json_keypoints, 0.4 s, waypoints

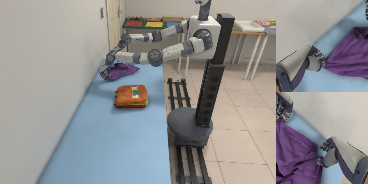R 740 -66 76, 0 3 -100, 99 15 0, 36, tips 15 22 124, 21 72 125, 4 72 125, -12 73 122, -27 75 109. L 762 156 38, -20 -10 -97, -97 18 18, 0, tips 16 -42 123, 22 -56 125, 4 -55 124, -12 -51 122, -28 -53 110. Base. Camera 428 1546 816, 5 -83 -55, -100 -7 1
{"right": {"points": [740.6, -69.7, 195.6, 712.7, -69.9, 75.6, 767.8, -61.8, 75.7], "thumb": [15.1, 21.6, 124.3], "index": [20.8, 72.2, 125.4], "middle": [3.9, 72.5, 125.1], "ring": [-12.4, 72.8, 121.8], "little": [-27.4, 74.8, 108.9]}, "left": {"points": [786.0, 168.4, 155.3, 752.6, 158.1, 40.1, 771.9, 154.4, 36.5], "thumb": [15.6, -42.4, 122.5], "index": [21.5, -55.8, 125.1], "middle": [3.8, -55.3, 124.2], "ring": [-12.3, -50.9, 122.0], "little": [-28.1, -52.8, 109.5]}, "base": [0.0, 0.0, 0.000]}

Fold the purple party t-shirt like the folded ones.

{"right": {"points": [736.7, -46.1, 170.5, 712.1, -47.7, 49.8, 766.8, -38.3, 51.3], "thumb": [15.0, 21.9, 124.3], "index": [20.9, 72.9, 125.4], "middle": [3.9, 71.5, 125.1], "ring": [-12.5, 73.0, 121.9], "little": [-27.3, 75.0, 108.9]}, "left": {"points": [786.3, 168.2, 155.2, 752.9, 157.8, 40.0, 772.2, 154.2, 36.5], "thumb": [16.5, -50.8, 119.4], "index": [20.7, -48.2, 122.3], "middle": [3.9, -53.4, 123.2], "little": [-28.0, -52.7, 109.5]}}
